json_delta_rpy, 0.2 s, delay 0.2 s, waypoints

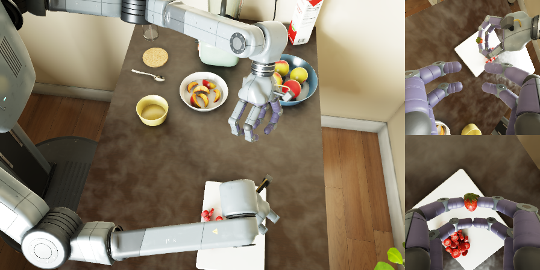R 815 -187 72, 24 25 -94, 80 -60 5, 19, tips 22 -22 156, 22 16 156, -22 10 153, -22 -9 153. L 788 -26 219, 3 -52 -85, -59 -70 40, 40, tips 22 30 156, 22 -29 156, -22 -29 156, -22 29 156. Camera 688 -554 1068, -4 51 -86, 99 12 2

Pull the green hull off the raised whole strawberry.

{"right": {"position": {"x": -13.7, "y": 21.4, "z": 25.4}, "rotation": {"roll": 13.6, "pitch": -9.2, "yaw": -1.6}, "grip": 0.03, "thumb": {"thumb_x": 0.0, "thumb_y": 5.0, "thumb_z": -3.0}, "index": {"index_x": 0.0, "index_y": -7.0, "index_z": -3.0}, "middle": {"middle_x": 0.0, "middle_y": -0.3, "middle_z": -0.3}, "ring": {"ring_x": 0.0, "ring_y": 2.1, "ring_z": -1.0}}, "left": {"position": {"x": 24.1, "y": -47.0, "z": -10.0}, "rotation": {"roll": -0.2, "pitch": -1.1, "yaw": -0.1}, "thumb": {"thumb_x": 0.0, "thumb_y": 0.1, "thumb_z": 0.0}, "index": {"index_x": 0.0, "index_y": -0.2, "index_z": -0.3}, "middle": {"middle_x": 0.0, "middle_y": -0.3, "middle_z": 0.1}, "ring": {"ring_x": 0.0, "ring_y": 0.3, "ring_z": 0.1}}}
